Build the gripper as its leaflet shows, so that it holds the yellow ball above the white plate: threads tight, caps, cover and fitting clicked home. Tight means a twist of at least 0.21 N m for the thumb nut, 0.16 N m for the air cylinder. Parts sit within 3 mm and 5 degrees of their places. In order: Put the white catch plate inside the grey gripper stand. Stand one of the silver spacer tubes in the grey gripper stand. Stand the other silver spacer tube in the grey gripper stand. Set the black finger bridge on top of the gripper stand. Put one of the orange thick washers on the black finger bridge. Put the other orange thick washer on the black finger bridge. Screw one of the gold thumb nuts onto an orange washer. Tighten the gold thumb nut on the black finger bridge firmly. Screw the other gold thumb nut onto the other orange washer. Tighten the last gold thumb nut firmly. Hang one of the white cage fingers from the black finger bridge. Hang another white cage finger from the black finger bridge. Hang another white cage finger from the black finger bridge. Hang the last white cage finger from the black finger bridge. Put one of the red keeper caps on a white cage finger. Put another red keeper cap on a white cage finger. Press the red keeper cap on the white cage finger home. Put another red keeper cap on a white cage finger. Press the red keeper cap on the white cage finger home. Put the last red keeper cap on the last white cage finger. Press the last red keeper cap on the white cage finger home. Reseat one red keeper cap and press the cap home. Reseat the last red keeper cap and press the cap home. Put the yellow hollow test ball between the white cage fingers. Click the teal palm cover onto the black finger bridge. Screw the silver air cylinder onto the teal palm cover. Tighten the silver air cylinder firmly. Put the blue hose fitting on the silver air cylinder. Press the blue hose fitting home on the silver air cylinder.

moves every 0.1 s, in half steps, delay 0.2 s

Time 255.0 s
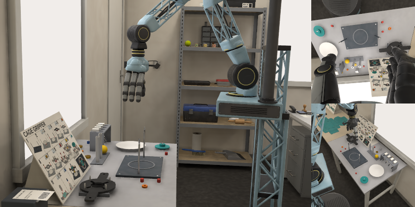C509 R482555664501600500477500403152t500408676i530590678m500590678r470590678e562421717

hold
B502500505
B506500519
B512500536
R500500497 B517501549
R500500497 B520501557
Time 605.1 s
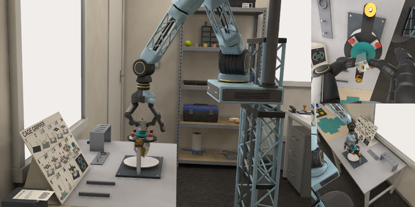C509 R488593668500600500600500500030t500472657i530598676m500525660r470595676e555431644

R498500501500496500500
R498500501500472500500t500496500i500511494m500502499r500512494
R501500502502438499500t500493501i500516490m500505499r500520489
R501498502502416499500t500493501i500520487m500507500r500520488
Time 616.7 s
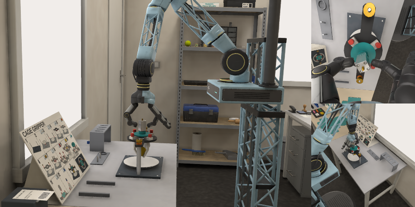C509 R488593668500600501600500505044t500465658i530625657m500532660r470623658e515426724

Rt500499500
Rt500502500m500496500
Rt500503500m500495500
hold
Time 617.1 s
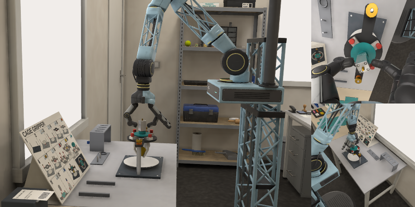C509 R488593668500600501600500505043t500465658i530625657m500531660r470623658e515426724

Rt500505500
Rt500503499i500499500m500497499r500501499
Rt500501500i500500499m500500501
Rt500502500i500501499m500500501r500502498
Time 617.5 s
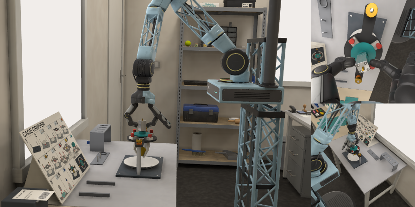C509 R488593668500600501600500505034t500469658i530624658m500527660r470623659e515426724

Rt500502499i500499501m500495498r500501499
R500500500500524500500t500506497i500495504m500489495r500497502
R500500500500558500500t500501500i500499501m500501500r500498502
R497498500500586500500t500500501i500502498m500502501r500505496
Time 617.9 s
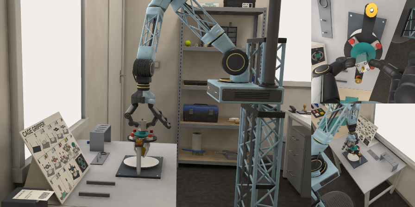C509 R488594668500600501600500499030t500471657i530623659m500525659r470620661e516426723

R497498500500600500500r500508493
R498500501500606500500t500500501m500501501r500505496
R498500501500610500500r500503497
R498500501500612500500
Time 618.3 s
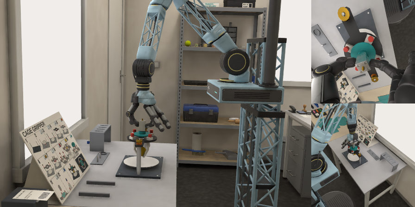C509 R488594668500600500575500434032t500471658i530624657m500527660r470624658e520423714

R500500503500616500500r500501499
R500500503500616500500m500499499
R500498503500616500500
R501498502500618500500m500498499
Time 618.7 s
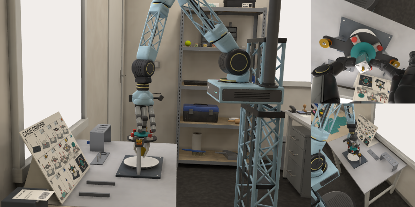C509 R487594669501600500499500400033t500471658i530624657m500528661r470625657e525420703

R501500502500618500500
R502500503500616500500
R502500503500616500500m500498499
R503500500500616500500
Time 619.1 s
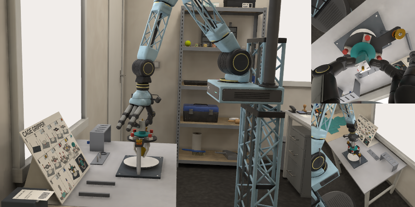C509 R488594669501600500422500437033t500471658i530624657m500528660r470625657e529419693

R503500500500616500500t500501499m500497499
R503498500498616501500
R503498500498616501500
R502500499500616500500m500497499
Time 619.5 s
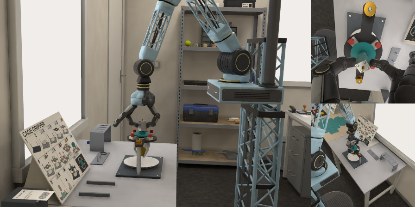C509 R488594669500600499402501520033t500471658i530624657m500528660r470625657e534418684

R502500499500618500500
R502500499500616500500m500497499
R502500499500612500500
R500500497500610500500m500497499
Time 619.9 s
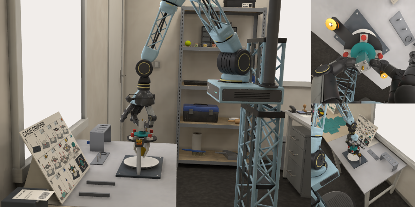C509 R489594669500600499453501588032t500471658i530624657m500527660r470625657e539420673

R500500497500608500500m500497499
R499500498500606500500t500501500
R499500498500604500500
R499498498500602500500
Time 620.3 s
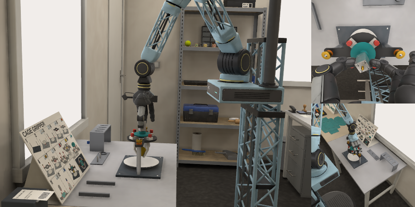C509 R489594668500600499532501595032t500471658i530624657m500527660r470625657e545422662

R499500498500600500500
R497500500500598500500
R497500500502594499500
R497500500502588499500
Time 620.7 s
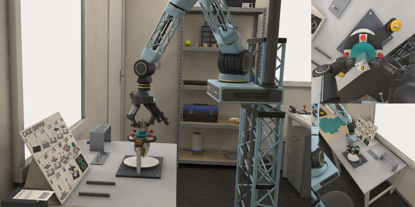C509 R488594668499600500588501547032t500471658i530624657m500527660r470625657e550427651

R498500501500568500500
R500500500500534500500
R500500503
hold
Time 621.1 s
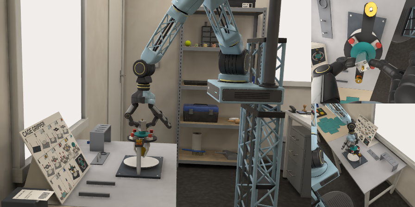C509 R488593668500600500600500500032t500471658i530624657m500527660r470625657e554431644

hold
R501500502500466500500t500497500m500500499e496492511
R501500502500430500500t500493501m500504499
R500500503500412500500t500493500m500506499
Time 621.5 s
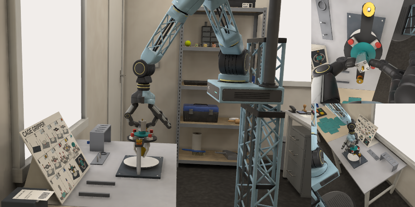C509 R488594668500600501600500509032t500471658i530624657m500526660r470625657e554431644

R501498502500406500500t500496500m500505501
R503498500500400500500m500503501
R500498500500398500500
R500500503500398500500
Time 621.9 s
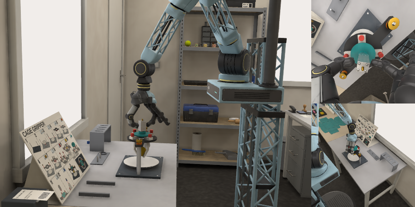C509 R489594668499600500570500571043t500465658i530624657m500532660r470625657e549425655

R500500503500396500500
R501500502500394500500
R501498502500392500500
R500500503500390500500
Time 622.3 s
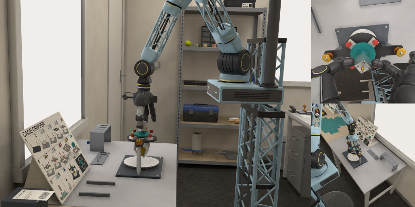C509 R488594668499600500499500600044t500465658i530624657m500532660r470625657e543421666

R498500501500388500500
R498500501500384500500
R498500501500384500500
R500500503500384500500
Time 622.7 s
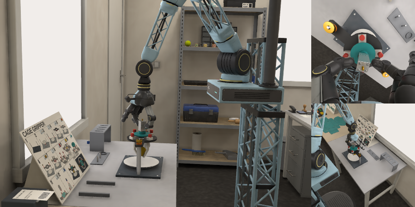C509 R488594669500600500424500565044t500465658i530624657m500532660r470625657e537419677

R498498501500384500500
R498498501500384500500
R497500500502384499500
R497500500502384499500
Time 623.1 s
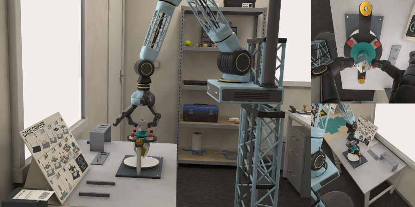C509 R488594669500600500401500484044t500465658i530624657m500532660r470625657e532418687

R499500498500384500500
R500500500499384498500
R501500502500384500500
R500500500500384500500
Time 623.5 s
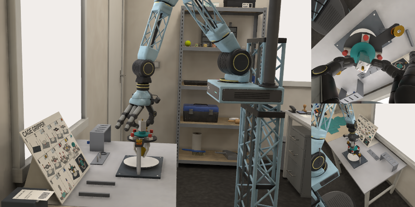C509 R488594669501600500450500414044t500465658i530624657m500532660r470625657e527419697

R500502497502384499500
R499502498502384499500
R500500500500386500500e479510544
R502500499500388500500
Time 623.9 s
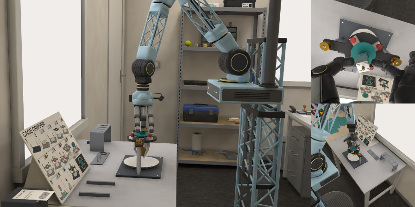C509 R487594668501600501534501406044t500465658i530624657m500532660r470625657e522421707

R503500498500390500500
R502502499500394500500
R501500502500402500500
R503500500500412500500
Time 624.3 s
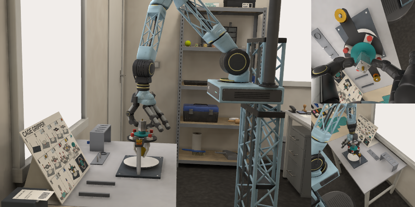C509 R488594668500600501592501462044t500465658i530624657m500532660r470625657e518424717

R500500500500442500500
R500500500500476500500
hold
hold
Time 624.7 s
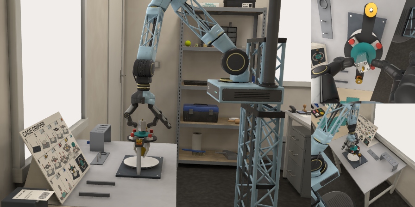C509 R488594668499600501600501506044t500465658i530624657m500532660r470625657e515426723

Rt500498500m500499500
Rt500502500m500496500
Rt500503500m500495500
hold
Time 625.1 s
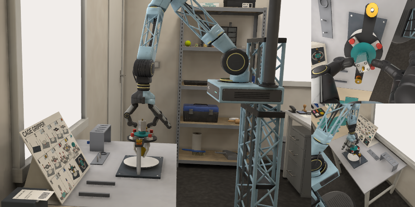C509 R488594668499600501600501505043t500465658i530624657m500531660r470625657e515426723

Rt500504500
Rt500502499i500500501m500498499
Rt500505498i500497503m500492497r500495504
Rt500508497i500493506m500486494r500493506
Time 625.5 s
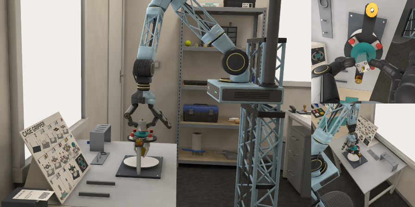C509 R488594668499600501600501505035t500468658i530625656m500527660r470625657e515426723

Rt500508497i500493506r500493506
R497500500500524500500t500500501i500500501m500502501r500499500
R496500501499556498500t500499502i500505495r500506495
R497498502499584498500m500503501
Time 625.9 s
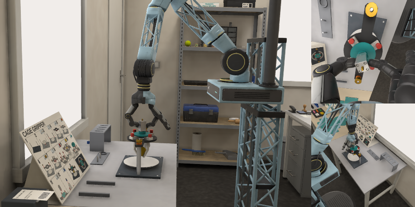C509 R488594668499600501600501499028t500473656i530620661m500524659r470618663e516426722

R498500501500600500500i500504496m500502501
R500500500500610500500
R500500500500612500500i500505496
R498498501500614500500i500505496m500499500
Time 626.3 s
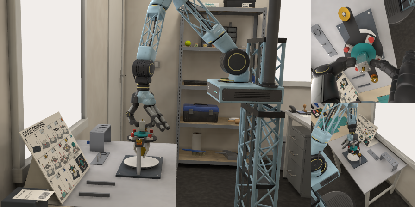C509 R488594668500600500575500434033t500471658i530621660m500528661r470625657e519423714

R500498503500614500500i500503497
R501500502500612500500t500500499
R501500502500612500500m500498499
R501500502500614500500i500503497
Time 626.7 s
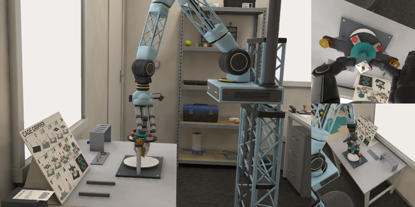C509 R488594669501600500500500400034t500471658i530623659m500528661r470625657e524420703

R501500502500614500500i500504496m500497499
R501498502500612500500t500501500
R501498502500612500500t500501499i500502498m500496498r500499501
R501500502500612500500t500503499i500499501m500494498r500496503
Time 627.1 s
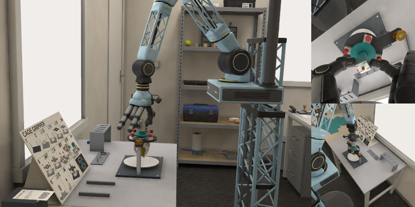C509 R488594669501600500425500434034t500471658i530622659m500528661r470625657e529419693

R501500502500614500500i500494505m500493497r500491507
R503498500498614501500t500504499i500492506
R503498500498612501500t500503499i500492506m500495498r500492506
R503498500500612500500t500502499i500494504m500496498r500492506
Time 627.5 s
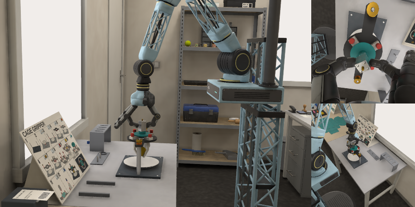C509 R488594669500600499401500514031t500471658i530616664m500526660r470617663e533419684

R503498500500612500500m500497499r500492505
R502498499500612500500t500501499m500498499
R502500499500612500500i500500499r500501500
R500500497500604500500i500503498m500499499r500505497
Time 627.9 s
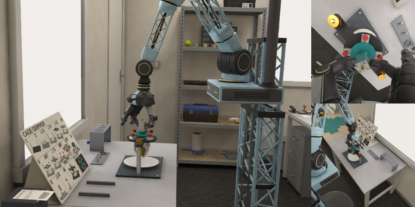C509 R489594669500600499444501583031t500472658i530610668m500526660r470608669e538419674

R500498497500590500500i500505496m500499500r500506496
R500498500501562502500t500500501i500506496m500499500r500506496
R500500500501526502500i500505496r500506496
Ri500505497r500504497
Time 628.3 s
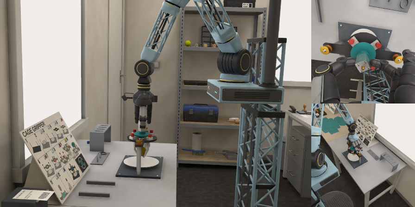C509 R489594668500600500507501600032t500472657i530615665m500527661r470615665e543421665

Ri500504497r500504496
Rr500504497
R500500500500484500500t500502499i500499500m500496498r500503497
R500500503500458500500i500495504r500500499
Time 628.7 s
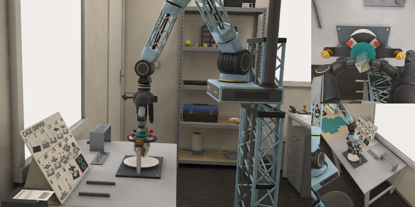C509 R489594668499600500509500600032t500471658i530620661m500527660r470618663e543421665

R498500504500440500500t500503499i500492506m500495498r500497502
R500500503500434500500t500503499i500492506m500495498r500496503
R501500502500450500500i500492505m500496499r500497502
R500498503500478500500t500503498i500492505m500496498r500499501
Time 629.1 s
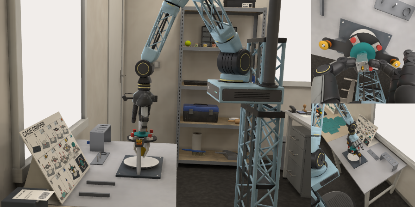C509 R488594669499600499471500596026t500473657i530613667m500523659r470611668e540420670

Ri500492505m500496498r500499500
Rt500503498i500492505m500495498
Rt500506498i500492504m500493498
R500498500m500493498r500503498
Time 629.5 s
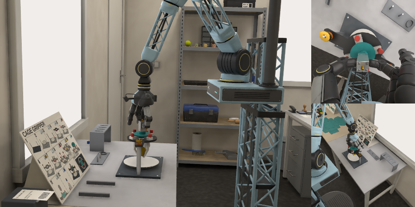C509 R489594669500600500461500592024t500474657i530603673m500521658r470605672e540420672

Rt500507498i500496502m500493498
R500498500i500496501m500492497
Ri500497501
hold
hold
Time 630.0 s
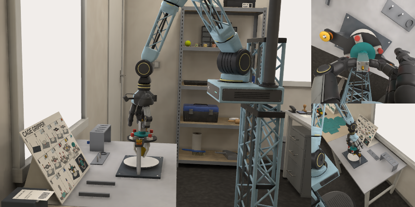C509 R489594669499600500461500592023t500475657i530595676m500521659r470604673e540420672

R500500500500540500500
R500500500500580500500
R502500499500596500500
R500500500500590500500
R500500500500558500500
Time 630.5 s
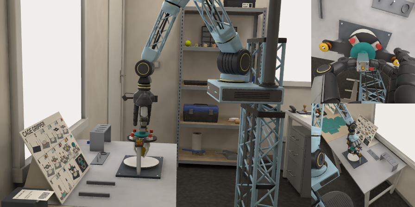C509 R489594669499600500507500600022t500475658i530595676m500521659r470604673e543421665

hold
hold
hold
R500500500500536500500
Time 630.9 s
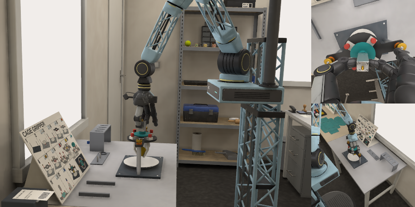C509 R489594668499600500532500595022t500475658i530595676m500521659r470604673e545423661

R500500500498572501500
R500500500498586501500
R500500500499582498500
R500500500500552500500
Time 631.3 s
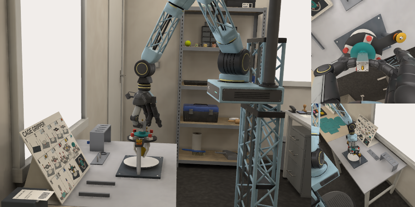C509 R489594668499600500568501573023t500475658i530595676m500521659r470604673e548425655

R500500500500520500500
hold
hold
R500500500500520500500
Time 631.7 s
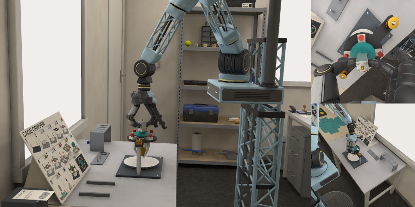C509 R489594668500600500583500556023t500475658i530595676m500522659r470604673e550427652

R500500500500538500500
R500500500500530500500
hold
R500500503498504501500
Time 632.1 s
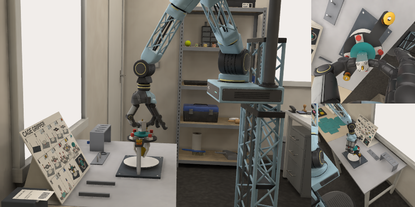C509 R489594668500600501591500541024t500475658i530595676m500522659r470604673e551428649

hold
R501500502500502500500
hold
hold
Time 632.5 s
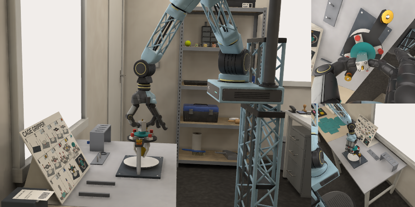C509 R489594668500600500592500540024t500475658i530595676m500522659r470604673e551428649

R500500500500514500500
R500500500500524500500
R500500500500520500500
R500502500
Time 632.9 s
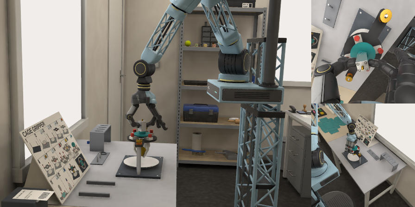C509 R489594668500600501595500532025t500474658i530595676m500523660r470604673e552429648

hold
hold
Rt500503499m500494498r500502499
R500500500t500500501m500499500r500501500
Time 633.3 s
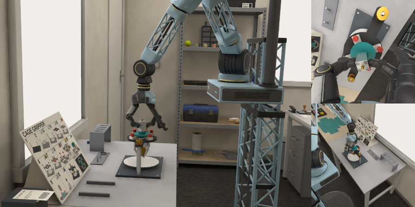C509 R489594668500600501596500529025t500474658i530595676m500523660r470604673e552429647

Rt500499500m500501500
hold
Rt500499500m500501500
Rt500498500i500502499m500501500r500502499
Rt500494500i500504498m500505500r500503498
Rt500491500i500515492m500509500r500509494
